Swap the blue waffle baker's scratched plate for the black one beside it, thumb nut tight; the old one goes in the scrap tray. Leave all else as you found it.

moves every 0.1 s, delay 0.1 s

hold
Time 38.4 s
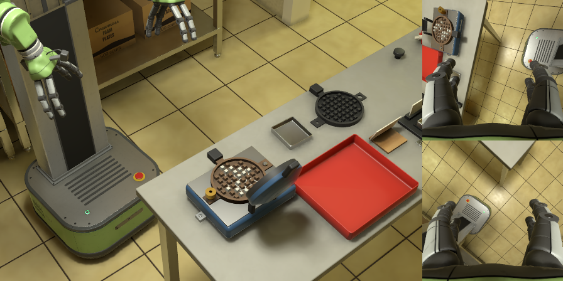C547 R407781555537593498483505402126t518426647i518574647m482574647r482426647e356765615 L476776615503590456424531557126t518574647i518426647m482426647r482574647e420764675

hold
Le503504498
Re500500499 Le505508497
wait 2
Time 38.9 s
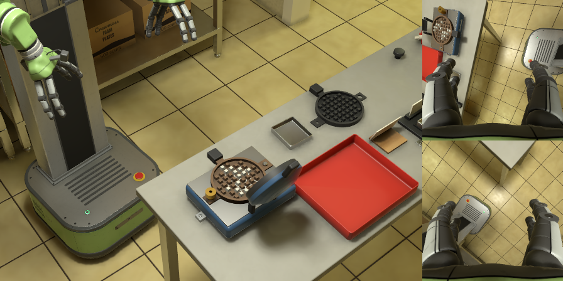C547 R407781555537593498483505402126t518426647i518574647m482574647r482426647e356765615 L476776615503590456424531557126t518574647i518426647m482426647r482574647e421766674

hold
hold
B502503498
B508511493
B516521486
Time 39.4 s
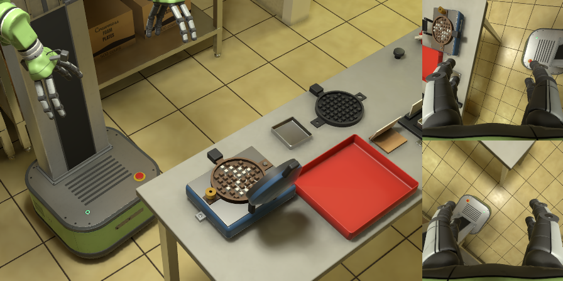C547 R407781555537593498482505402126t518426647i518574647m482574647r482426647e358765615 L477776614503590456425531558126t518574647i518426647m482426647r482574647e423766674

L504501501 B523531480
B529539475
B535547471
B539551467
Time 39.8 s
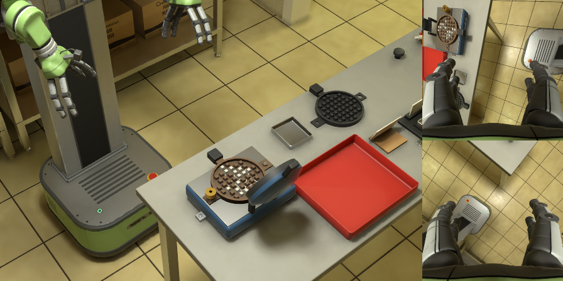C547 R420780556537593495476504403126t518426647i518574647m482574647r482426647e374765619 L494776610500590455429531563126t518574647i518426647m482426647r482574647e444766674

B541554465
B541554464
B541554465
B539550467
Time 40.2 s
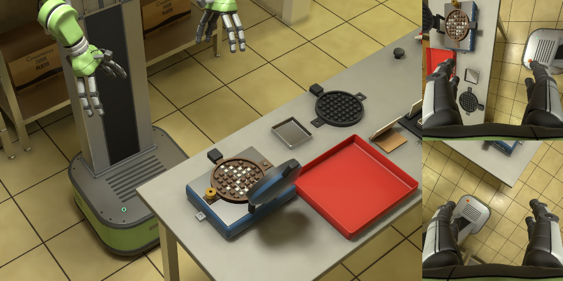C547 R439781556536593491466504406126t518426647i518574647m482574647r482426647e400765623 L518776602495590456435531570126t518574647i518426647m482426647r482574647e474766670

B535545471
B529539474
B523531480
B516521486
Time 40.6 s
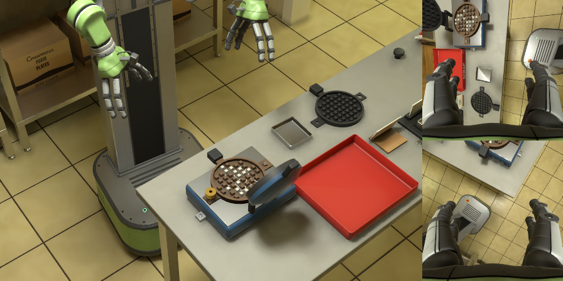C547 R454781553535593489459504409126t518426647i518574647m482574647r482426647e418765624 L536777594492590456441531574126t518574647i518426647m482426647r482574647e497766666

R495499502 B508511493
hold
hold
hold
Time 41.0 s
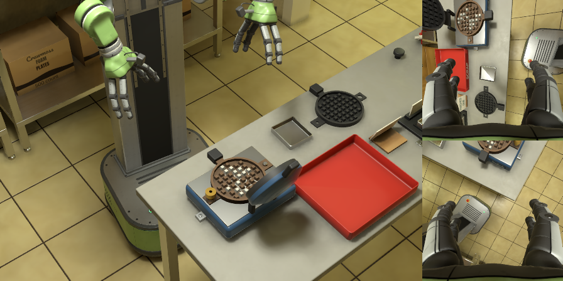C547 R455781554535593488458505409126t518426647i518574647m482574647r482426647e422764624 L537776593491590456442531575126t518574647i518426647m482426647r482574647e500766665

hold
hold
R503500498 L503501499500501500500t500499500i500501500m500501500r500499500
R504500491499497502500t500506500i500494500m500494500r500506500 L502501497499507497500t500494500i500506500m500506500r500494500
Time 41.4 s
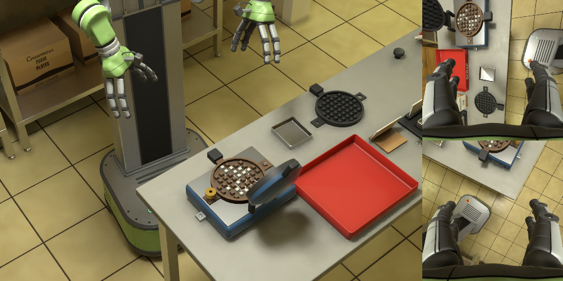C547 R455781554535593488458505409126t518426647i518574647m482574647r482426647e421765624 L537776593492590456442531575126t518574647i518426647m482426647r482574647e500766665

R505500482499494504500t500512500i500489500m500489500r500511500 L500500494498515492500t500488500i500512500m500512500r500488500
R509501468498489506500t500511500i500489500m500489500r500511500 L498500489496525486500t500489500i500512500m500512500r500488500
R515502456497485508500t500509499i500489499m500489499r500511499 L498501484495534481500t500491500i500511500m500511500r500489500
R525501446497481510500t500506500i500489500m500489500r500511500 L499502481495541477500t500494500i500511500m500511500r500489500
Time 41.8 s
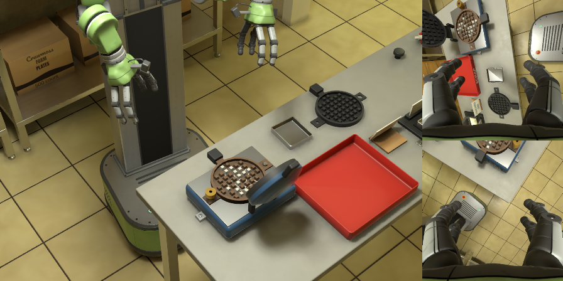C547 R459781542529595491471500404106t518439647i518561647m482561647r482439647e424762610 L537777588493589455476542587105t518561647i518440647m482440647r482560647e502766664

R535500441497478511500t500505500i500489500m500489500r500511500 L499502479495546475500t500495500i500511500m500511500r500489500
R543499442497477512500t500506500i500488500m500488500r500512500 L499502478494548473500t500495500i500511500m500511500r500489500
R548498447497477512500t500507500i500489500m500489500r500511500 L498502478494548472500t500493500i500511500m500511500r500489500
R554497453498476511500t500508500i500489500m500489500r500511500 L496501479495548472500t500492500i500511500m500511500r500489500
